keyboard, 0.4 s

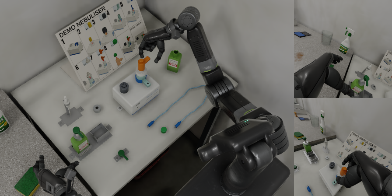R 58 1050 825, -15 93 -34, -94 -2 34, 26, tips 15 18 125, 15 76 126, 6 43 72, -10 41 64, -22 39 56. L -244 1091 410, 10 57 81, 99 0 -12, 96, tips 15 12 123, 21 -106 124, 4 -106 125, -13 -107 122, -28 -104 102. Base. Camera 1322, 4 85 52, 100 -5 0

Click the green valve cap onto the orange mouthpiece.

R> d47 f16 s80 k4 e9 j1 z2 middle 0 0 1 ring 0 0 1 little 1 0 3 L> d1
